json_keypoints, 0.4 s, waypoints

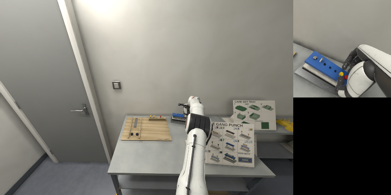R 738 -499 88, 0 0 -100, 87 -50 0, 13, tips 25 43 155, 24 93 157, 9 62 105, -14 56 92, -30 55 84. Base. Camera 30 129 756, 85 -24 -46, -27 -96 0
{"arm": {"points": [737.8, -498.6, 207.6, 723.9, -490.3, 87.6, 752.8, -506.9, 87.7], "thumb": [24.7, 42.9, 154.6], "index": [24.2, 93.2, 156.8], "middle": [8.5, 61.9, 104.9], "ring": [-13.6, 55.9, 91.8], "little": [-29.9, 55.2, 83.6]}, "base": [0.0, 0.0, 0.000]}

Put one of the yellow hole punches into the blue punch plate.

{"arm": {"points": [743.3, -484.1, 229.7, 729.3, -475.9, 109.7, 757.8, -491.7, 109.7], "thumb": [24.7, 43.0, 154.6], "index": [24.2, 91.2, 156.9], "middle": [8.3, 62.1, 105.2], "ring": [-13.6, 56.7, 93.5], "little": [-30.2, 55.5, 84.8]}, "base": [0.1, -0.1, 0.000]}
